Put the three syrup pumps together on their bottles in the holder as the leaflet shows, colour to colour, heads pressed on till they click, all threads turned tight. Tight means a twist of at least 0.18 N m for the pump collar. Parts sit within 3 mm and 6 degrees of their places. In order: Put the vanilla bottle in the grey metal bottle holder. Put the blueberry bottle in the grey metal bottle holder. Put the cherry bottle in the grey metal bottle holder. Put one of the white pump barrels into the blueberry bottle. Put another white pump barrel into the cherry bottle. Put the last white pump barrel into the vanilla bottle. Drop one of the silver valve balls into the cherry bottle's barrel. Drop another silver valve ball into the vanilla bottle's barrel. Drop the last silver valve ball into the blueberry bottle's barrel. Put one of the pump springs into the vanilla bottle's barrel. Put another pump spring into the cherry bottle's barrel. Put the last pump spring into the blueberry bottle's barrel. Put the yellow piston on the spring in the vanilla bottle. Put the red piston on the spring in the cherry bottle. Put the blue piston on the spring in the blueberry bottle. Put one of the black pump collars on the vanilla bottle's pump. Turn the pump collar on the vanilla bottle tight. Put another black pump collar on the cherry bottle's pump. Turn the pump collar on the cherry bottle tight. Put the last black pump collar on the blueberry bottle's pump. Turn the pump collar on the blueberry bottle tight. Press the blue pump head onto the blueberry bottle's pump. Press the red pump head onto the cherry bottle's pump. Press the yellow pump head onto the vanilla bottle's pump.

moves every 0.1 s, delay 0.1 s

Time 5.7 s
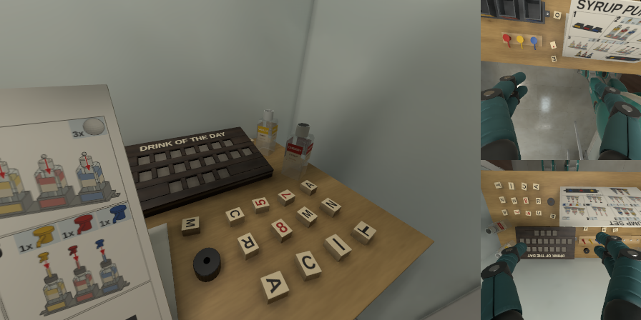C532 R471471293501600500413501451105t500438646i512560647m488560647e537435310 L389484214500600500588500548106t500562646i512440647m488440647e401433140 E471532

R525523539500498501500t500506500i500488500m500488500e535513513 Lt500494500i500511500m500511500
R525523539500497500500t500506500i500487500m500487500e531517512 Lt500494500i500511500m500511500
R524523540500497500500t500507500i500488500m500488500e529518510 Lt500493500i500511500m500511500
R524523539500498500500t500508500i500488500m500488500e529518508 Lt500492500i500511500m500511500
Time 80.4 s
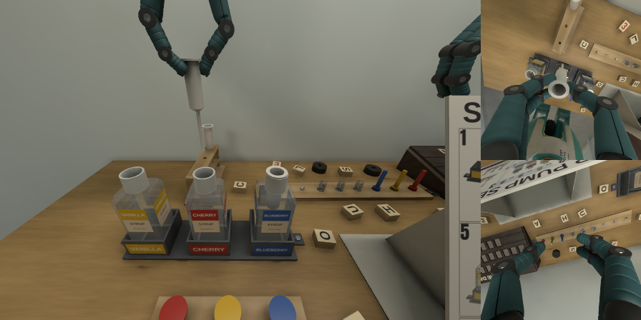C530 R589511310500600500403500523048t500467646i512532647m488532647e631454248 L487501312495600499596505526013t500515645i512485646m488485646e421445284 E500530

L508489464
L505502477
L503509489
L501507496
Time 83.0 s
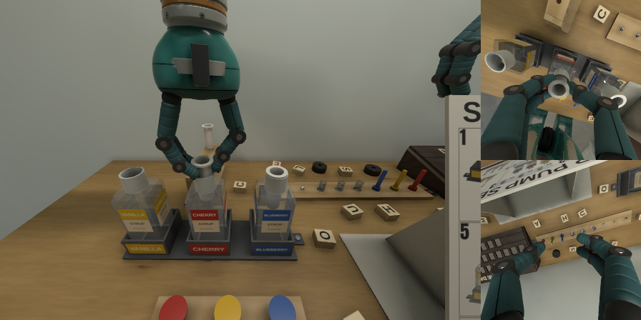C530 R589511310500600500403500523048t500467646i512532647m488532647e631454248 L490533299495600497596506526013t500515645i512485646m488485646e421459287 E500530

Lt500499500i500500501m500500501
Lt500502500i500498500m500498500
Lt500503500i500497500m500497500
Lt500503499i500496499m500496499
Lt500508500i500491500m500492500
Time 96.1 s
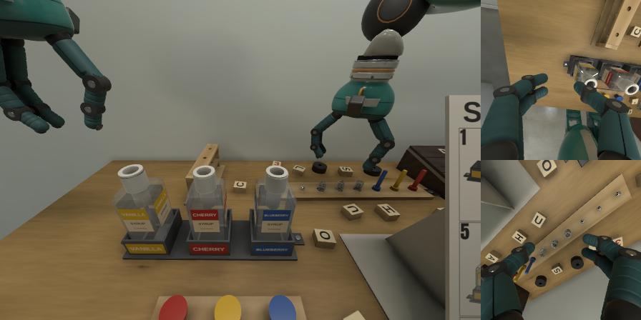C530 R557549325500600499422501562070t500451645i512538641m488537640e606463277 L442518305498600499600502508040t500529645i512472647m488472646e384451261 E500530

R475535512501511500500t500508490i500490494m500490496 L456486512e486493477
R483530508500508500500t500511487i500491498m500491499 L465489509500500499500
R492523504500505500500t500510489i500487499m500488499 L475492507
R498514502t500509493i500490500m500495500 L487496504
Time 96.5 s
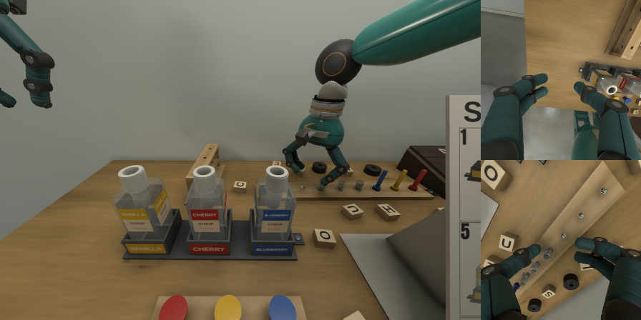C530 R546564331501600499433501574045t500463636i512526631m488525631e594474284 L423512310500600500600500508040t500529645i512472647m488472646e377449251 E500530

R500505501t500506498i500495500m500495500 L496498501
Rt500505500i500497500m500496500 L499500500
Rt500505500
Rt500508500m500498500
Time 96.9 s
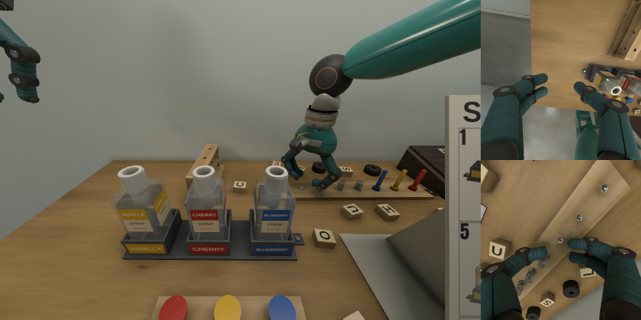C530 R545567331500600500434501575028t500473629i512517630m488518631e592476284 L419511311500600500600500508040t500529645i512472647m488472646e376449250 E500530

hold
Rt500506500 L501500500
Rt500502500
Rt500502498i500497499m500497499 L501500500
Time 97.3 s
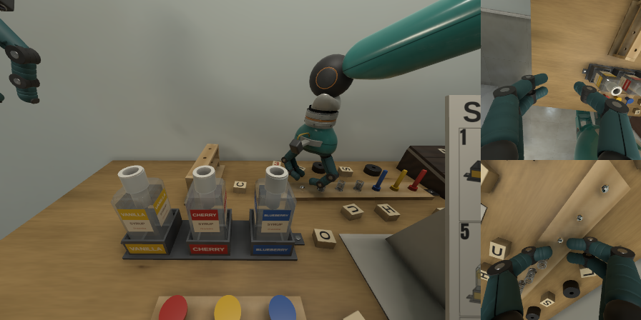C530 R545567331500600500434501575018t500480630i512516630m488516631e593476284 L419511311500600500600500508040t500529645i512472647m488472646e376449250 E500530

Rt500502500i500500501m500499500 L501500500
Rt500503499i500498499m500497499
Rt500501501i500501501m500501501
Ri500501500
hold
R501504500m500501500
R502511500
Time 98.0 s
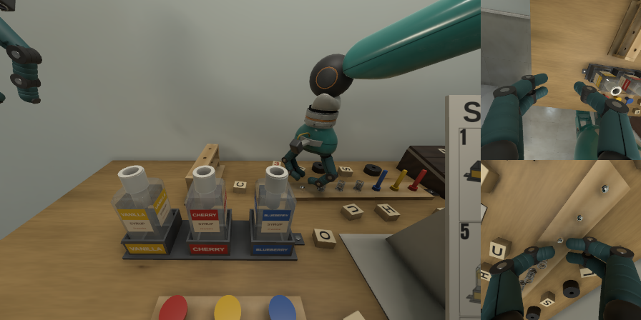C530 R545567331500600500434501575015t500483629i512515631m488515631e593476284 L419511311500600500600500508040t500529645i512472647m488472646e376449250 E500530

R502515500501500500500
R501515501
R500512501
R499507500
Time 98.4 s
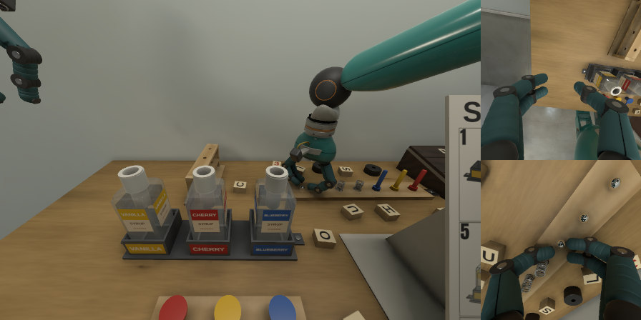C530 R546573331500600501434500575015t500483630i512516631m488515631e592479284 L419511311500600500600500508040t500529645i512472647m488472646e376449250 E500530

R500502500
hold
hold
Rt500505500i500495500m500495500
R500500500
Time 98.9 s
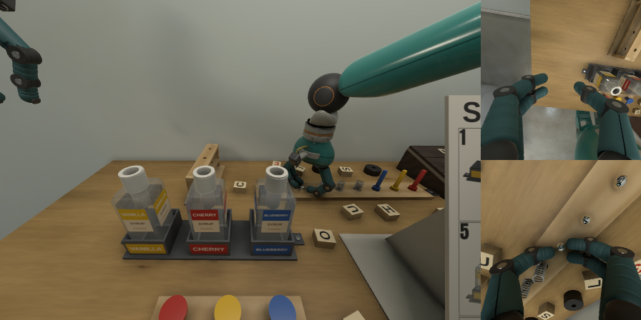C530 R546574331500600501434500575015t500483629i512515630m488515631e592481284 L419511311500600500600500508040t500529645i512472647m488472646e376449250 E500530

Rm500495500
Rt500503500i500495500m500495500
Rt500500501i500495500m500495500
Rt500498500i500501500m500495500
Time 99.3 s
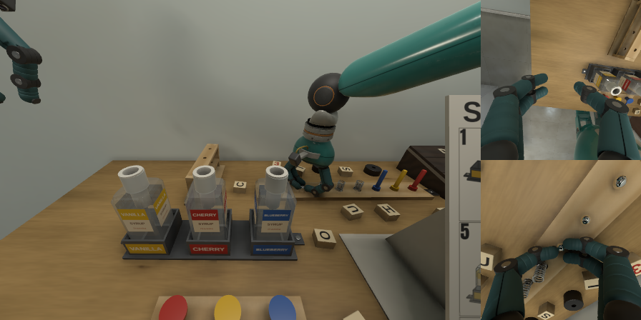C530 R546574331500600501434500575005t500488629i512511631m488509631e592481284 L419511311500600500600500508040t500529645i512472647m488472646e376449250 E500530

Rt500499500i500499500m500500499
Rt500501499i500499499
Ri500498499m500501499
R500499500
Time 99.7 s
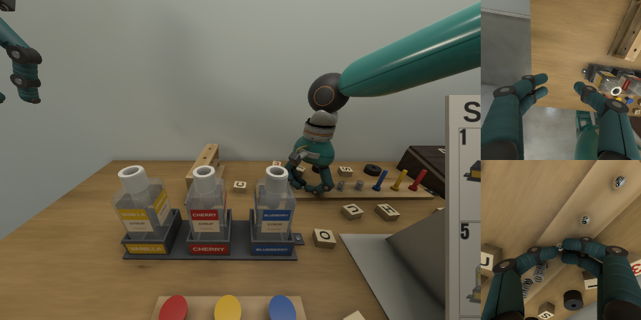C530 R546574331500600500434500575005t500487629i512510631m488508630e592480284 L419511311500600500600500508040t500529645i512472647m488472646e376449250 E500530

R500494500e501493501
R499487500e502489500
R495478497500498500500e503485500
R489469494500495500500e503481500
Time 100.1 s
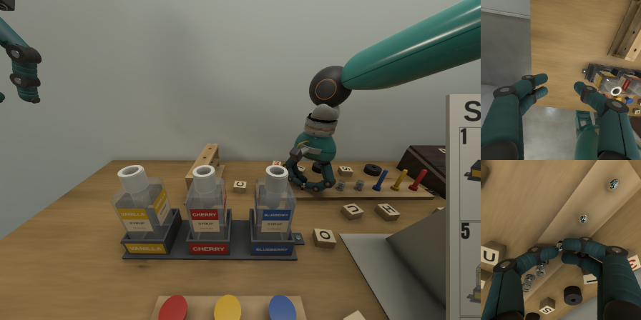C530 R545570331500600501434500575004t500487629i512510631m488508630e592478284 L419511311500600500600500508040t500529645i512472647m488472646e376449250 E500530

R480467487499493500500e499480501
R471466482499493500500m500500501e494479502
R466467479500493500500e490480503
R465469478500492500500e488482504
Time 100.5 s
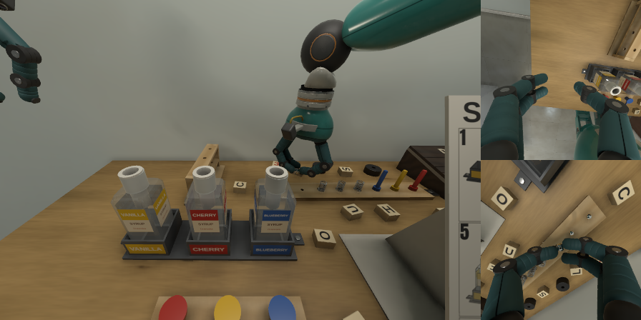C530 R535556325500600500427500568004t500487629i512510631m488508630e592469285 L419511311500600500600500508040t500529645i512472647m488472646e376449250 E500530

R465469479499492500500e485482505
R465470479499493500500
R464470478500493500500
R463472477500493500500
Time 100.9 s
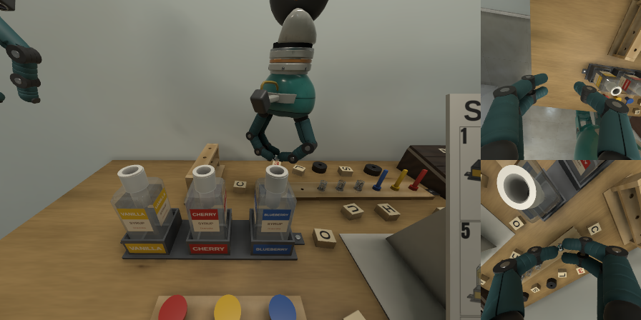C530 R519542316500600500419500559004t500487629i512510631m488508630e585461287 L419511311500600500600500508040t500529645i512472647m488472646e376449250 E500530

R462477476499492500500
R460481476499492500500e470488504
R460486476500493500500
R462492477500494500500
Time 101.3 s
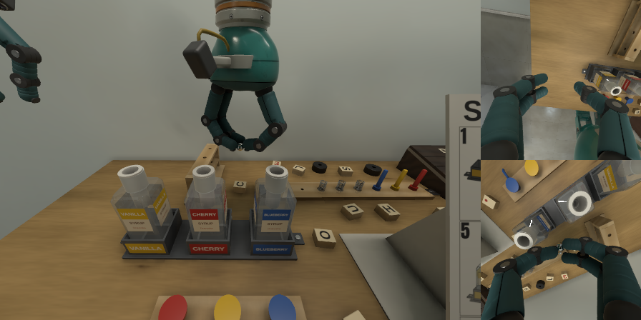C530 R502532305500600500413500549004t500487629i512510631m488508630e574455288 L419511311500600500600500508040t500529645i512472647m488472646e376448250 E500530

R472501483500495500500
R484508490500496501500
R493509496
hold
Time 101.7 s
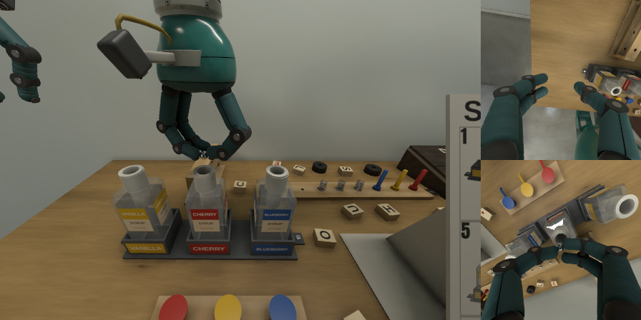C530 R491533299500600500410500543004t500487629i512510631m488508630e563455289 L419511311500600500600500508040t500529645i512472647m488472646e376448250 E500530

hold
hold
hold
R500503500
R500506501
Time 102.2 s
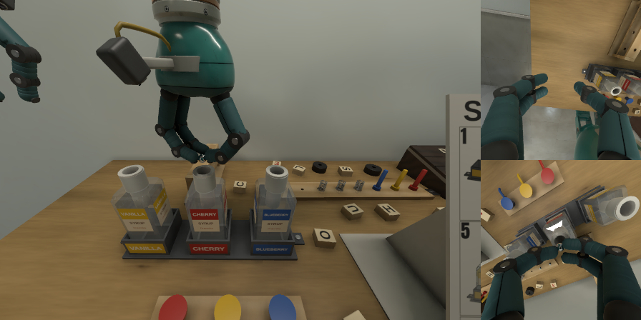C530 R491533299499600500410499543004t500487629i512510631m488508630e563456290 L419511311500600500600500508040t500529645i512472647m488472646e376449250 E500530

R500508501
R500507500
R500505500
hold
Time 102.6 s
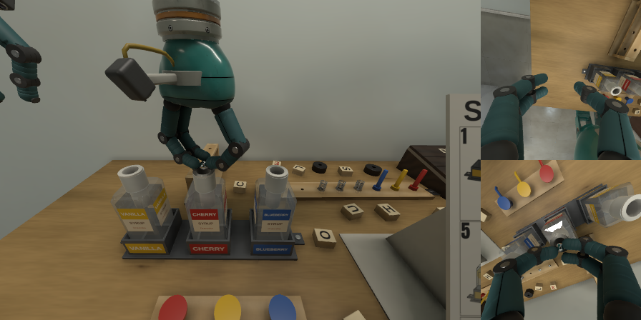C530 R491536299499600500410499543004t500487629i512510631m488508630e563458290 L419511311500600500600500508040t500529645i512472647m488472646e376448250 E500530

hold
R499500499
hold
R500500500
L499500500
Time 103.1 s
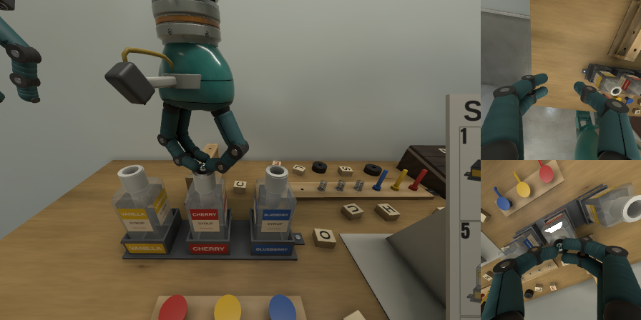C530 R491537299499600500410499543004t500487629i512510631m488508630e563458290 L419511311500600500600500508040t500529645i512472647m488472646e376449250 E500530

Ri500499500 L493500500
Rt500499500i500501500m500501500 L486500500
Rt500497500i500502500m500503500 L481500500
R500499500t500496500i500504500m500504500 L480500500
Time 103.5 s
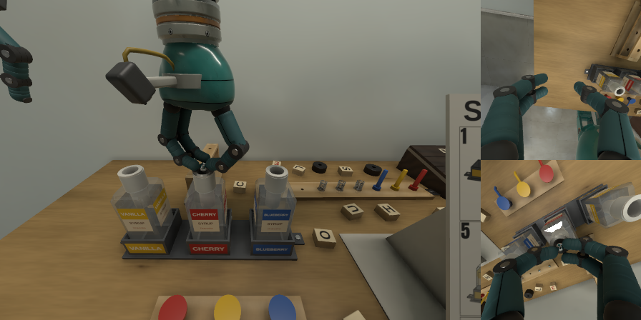C530 R491537299499600500410499543005t500487629i512511631m488508631e563458290 L415511311500600500600500508040t500529645i512472647m488472646e375449249 E500530

R500492500500498499500t500495500i500505500m500506500 L487500500501500500500
R503486503500494499500t500497500i500505500m500507500 L495500500
R512489514500485500500 L499500500500500500500
R522497526500476500500e518500499
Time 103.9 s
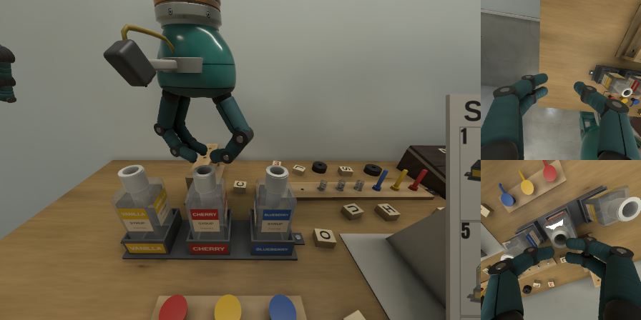C530 R492533300500600500407500536016t500482629i512515631m488514630e563457290 L410511311500600501600500508040t500529645i512472647m488472646e374449246 E500530

R528509533500470500500e520507499
R529520534500467500500e519515500
R527529531501466500500e515521500
R524534529501466500500e510524500
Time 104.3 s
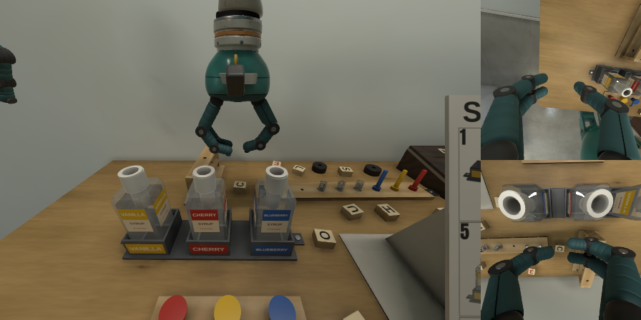C530 R504539314500600500400500491018t500482629i512517631m488517631e571460289 L410511311500600500600500508040t500529645i512472647m488472646e374449246 E500530

R523535528501466500500e507523500
R522538527501466500500
R521537525501467500500
R518534522501470500500
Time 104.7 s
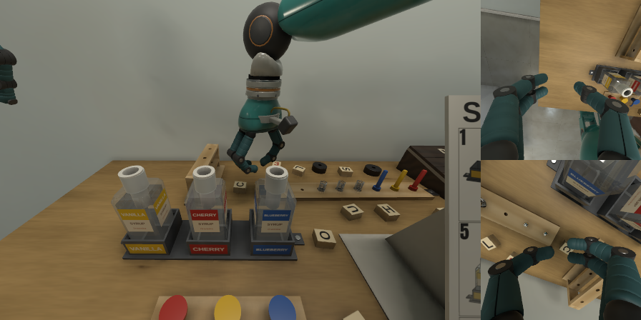C530 R515555326500600500418500443018t500482629i512517631m488517631e575471289 L410511311500600500600500508040t500529645i512472647m488472646e374449246 E500530

R512529514501478500500
R506523507501486499500
R502513503501493499500
R499505501
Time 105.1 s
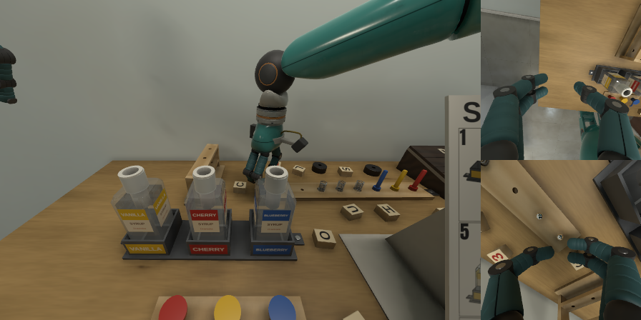C530 R519567331501600500438500422018t500482629i512517631m488517631e574480289 L410511311500600500600500508040t500529645i512472647m488472646e374449246 E500530

hold
R500500500
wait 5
L499500500
hold
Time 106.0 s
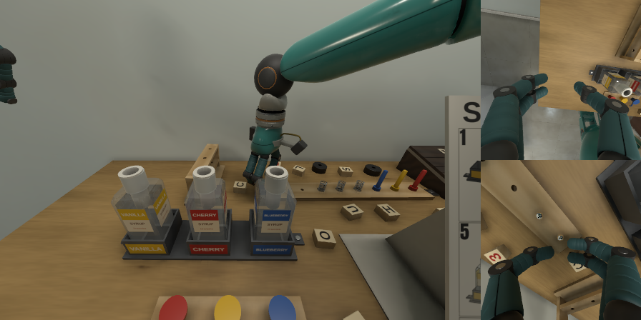C530 R519567331501600500438501422018t500482629i512517631m488517631e574481289 L410511311500600500600500508040t500529645i512472647m488472646e374449246 E500530

hold
hold
R501507500500500501500t500501500i500499500m500499500
R501514499
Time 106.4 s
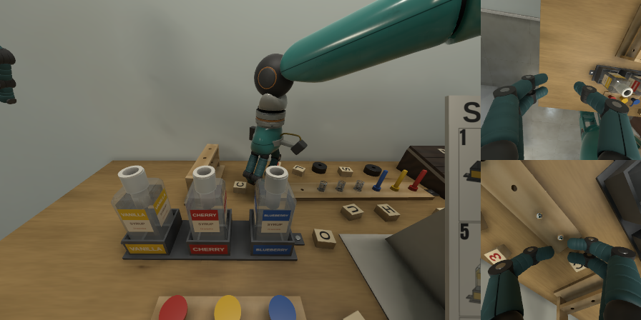C530 R519567332500600501438501422018t500482629i512517631m488517631e574481289 L410511311500600500600500508040t500529645i512472647m488472646e374449246 E500530

R501517499
R500515500499500500500e495506500
R500510500
R500504500
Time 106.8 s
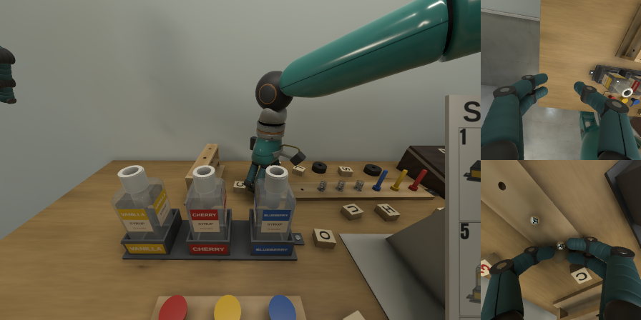C530 R520574331500600499438499422016t500483629i512516631m488516630e573484288 L410511311500600500600500508040t500529645i512472647m488472646e374449246 E500530

hold
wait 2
R500500500t500504500i500495500m500495500
hold
Rm500495500
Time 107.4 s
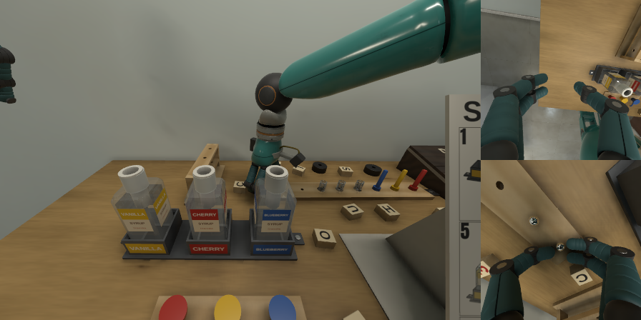C530 R519574331500600499438499422014t500484629i512515630m488515630e572485289 L410511311500600500600500508040t500529645i512472647m488472646e374449246 E500530

Rt500503500i500495500m500495500
R500499500t500503500i500495500m500495500
Rt500501500i500500501m500495500
Rt500498500i500501500m500495500
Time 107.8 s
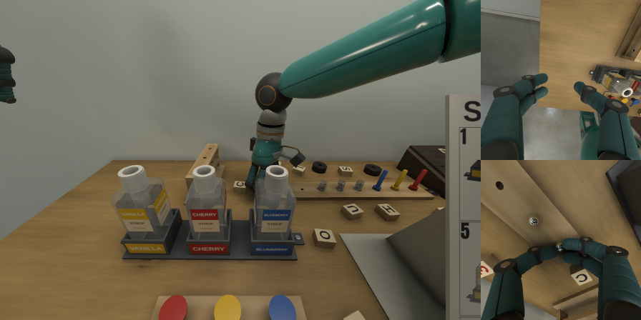C530 R520574331500600499438499422005t500487629i512510631m488509631e572485289 L410511311500600500600500508040t500529645i512472647m488472646e374449246 E500530

Rt500500499i500499499m500500499
hold
R500499500t500502500i500497499
R500494500t500502500m500501500
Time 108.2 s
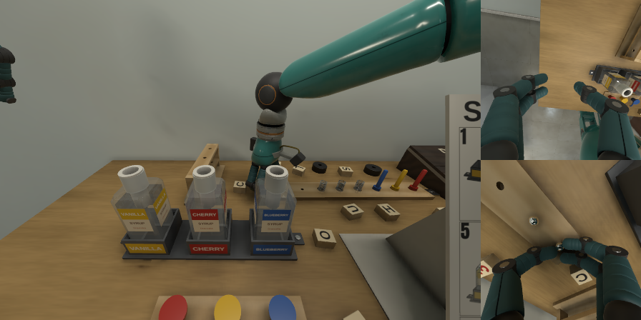C530 R520574331500600500438500422004t500487629i512510631m488506630e572484289 L410511311500600500600500508040t500529645i512472647m488472646e374449246 E500530

R499487500500501500500
R494479497500504500500
R487472492500508500500
R478467486500511500500
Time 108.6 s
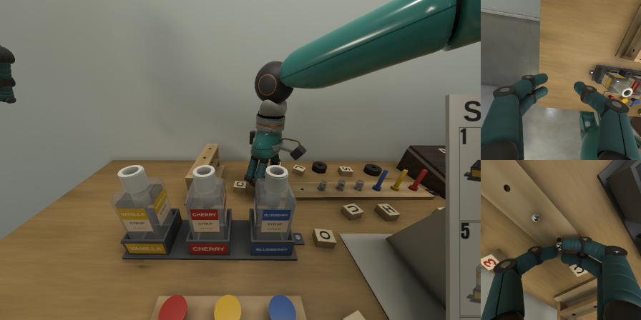C530 R518568331500600500436500423004t500488629i512510631m488507630e573481289 L410511311500600500600500508040t500529645i512472647m488472646e374449246 E500530

R471465482500512500500
R468465480499513500500e485477503
R467466480499513500500
R466467480499513500500
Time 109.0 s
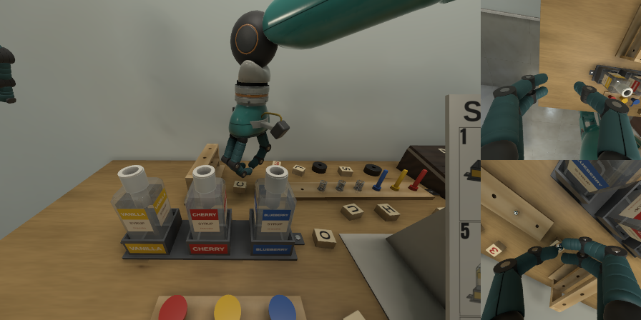C530 R507553324499600500423500436004t500488629i512510631m488507630e570472290 L410511311500600500600500508040t500529645i512472647m488472646e374449246 E500530

R465469479500514500500
R462473478500514500500
R460477476499513500500e469486498
R459481476499513500500e466487496
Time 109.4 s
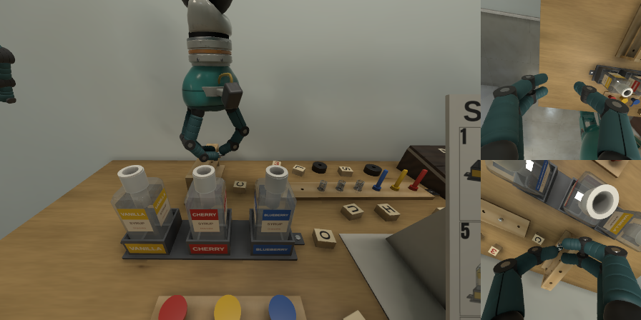C530 R491540315500600500411500453004t500488629i512510631m488507630e560465290 L410511311500600500600500508040t500529645i512472647m488472646e374449246 E500530

R459483476500513500500
R459485476500513500500
R462489477500512500500
R472499484500509501500
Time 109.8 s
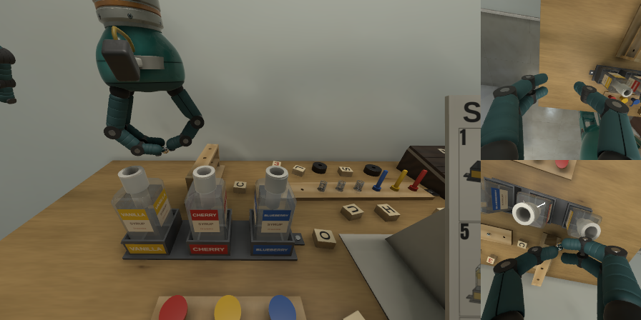C530 R472532304500600500404500472004t500488629i512510631m488507630e544460288 L410511311500600500600500508040t500529645i512472647m488472646e374449246 E500530

R483507490500506501500
R493508496 L501500500
hold
hold
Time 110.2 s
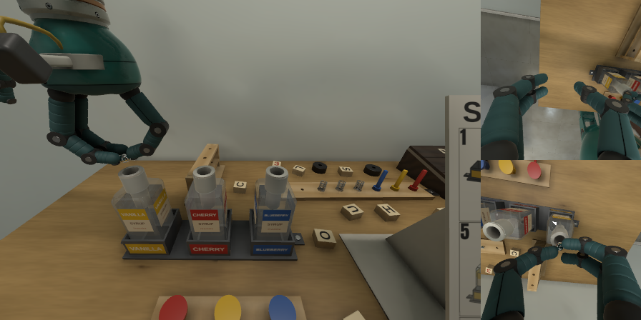C530 R464533299500600500402500482004t500488629i512510631m488507630e536461286 L410511311500600500600500508040t500529645i512472647m488472646e374449246 E500530

hold
hold
R500503501
R500506501
R500508501
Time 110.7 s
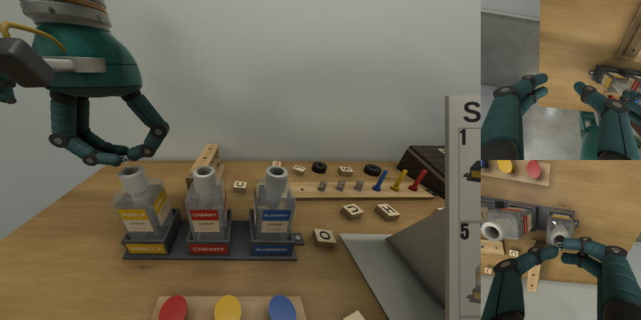C530 R464534299499600500402499481004t500488629i512510631m488507630e536462286 L410511311500600500600500508040t500529645i512472647m488472646e374449246 E500530

R500507500
R500505500
hold
hold
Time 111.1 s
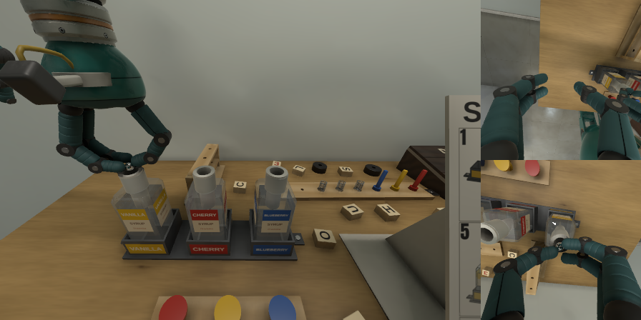C530 R464536300499600500402499481004t500488629i512510631m488507630e536463286 L410511311500600500600500508040t500529645i512472647m488472646e374449246 E500530

R500500500
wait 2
Ri500499500
Rt500501500i500499500
Rt500498500i500502500m500502500
Rt500497500i500503500m500503500
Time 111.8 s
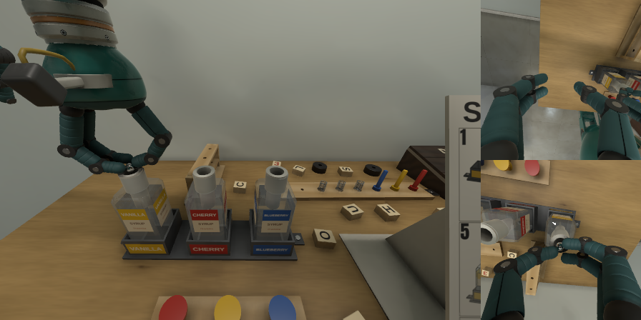C530 R464537300499600500402499481004t500488630i512510631m488507630e536463286 L410511311500600500600500508040t500529645i512472647m488472646e374449246 E500530

Rt500495500i500504500m500505500
Ri500506500m500507501
Rm500506501
Rm500505501
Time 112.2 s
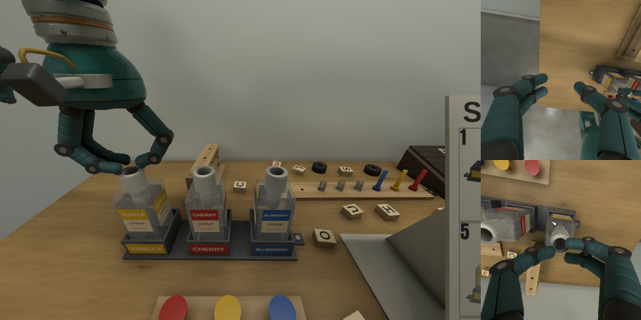C530 R464537300499600500402499481014t500483630i512515631m488513630e536463286 L410511311500600500600500508040t500529645i512472647m488472646e374449246 E500530

Ri500501499
hold
hold
hold
R501495500500501500500e500494499
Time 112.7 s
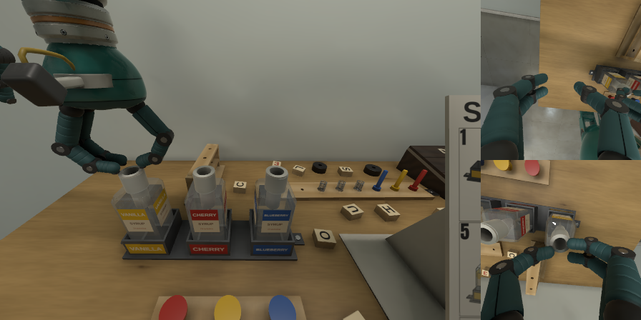C530 R464537300499600500402499481017t500482630i512516630m488516631e536463286 L410511311500600500600500508040t500529645i512472647m488472646e374449246 E500530

R502487500500502500500e501489500
R511486505500506500500e511489503
R528494513499512500500e526494507
R540501519499517500500
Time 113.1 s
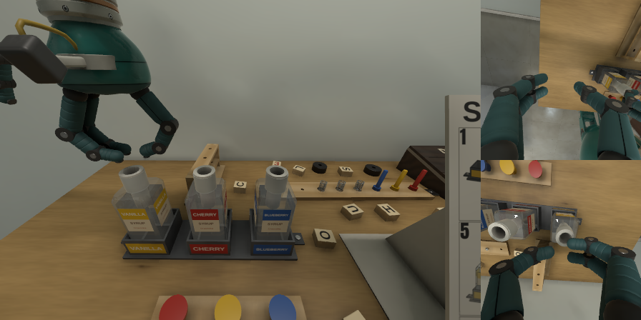C530 R468532301499600501401499489017t500482630i512516630m488516631e539460287 L410511311500600500600500508040t500529645i512472647m488472646e374449246 E500530

R545510521500519500500
R546517521500519499500
R546519522499519499500
R545520522499519500500e536506502
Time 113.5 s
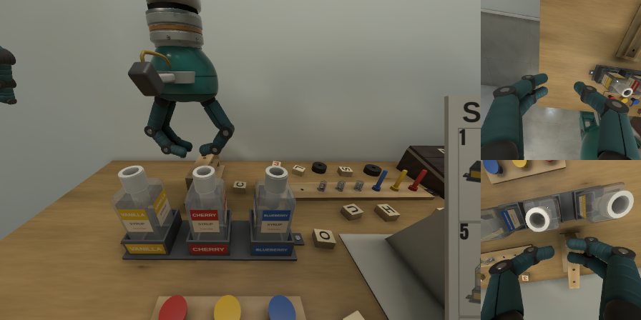C530 R487537310500600500401500517017t500482630i512516630m488516631e555461290 L410511311500600500600500508040t500529645i512472647m488472646e374449246 E500530

R545521521500519500500e534506500
R544521521500519500500e532508498
R544522521500519500500
R543525520500519500500
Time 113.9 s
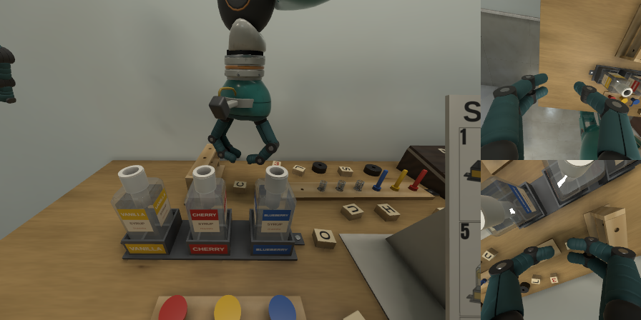C530 R507546320499600500411500545017t500482630i512516630m488516631e570464290 L410511311500600500600500508040t500529645i512472647m488472646e374449245 E500530

R543525520500519500500
R541525520500519500500
R539527519500518500500e516513496
R531526515500515500500
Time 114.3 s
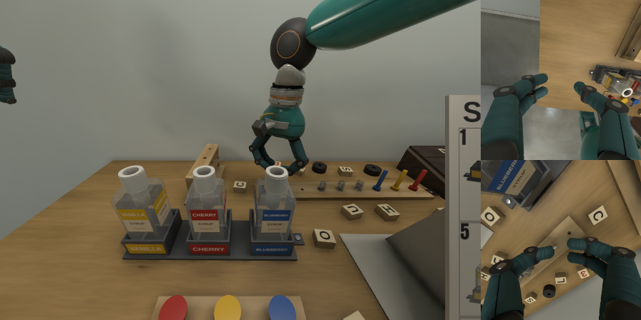C530 R526558328499600500428500569017t500482630i512516630m488516631e582471288 L410511311500600500600500508040t500529645i512472647m488472646e374449246 E500530

R518523509500510500500
R508518504500506499500
R502509501
R500503500
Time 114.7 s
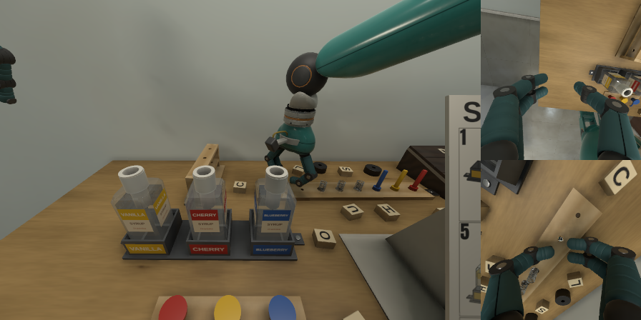C530 R534567331500600499438501578017t500482630i512516630m488516631e584476287 L410511311500600500600500508040t500529645i512472647m488472646e374449246 E500530

hold
hold
hold
R499506500t500501500i500499500m500499500
R500513499
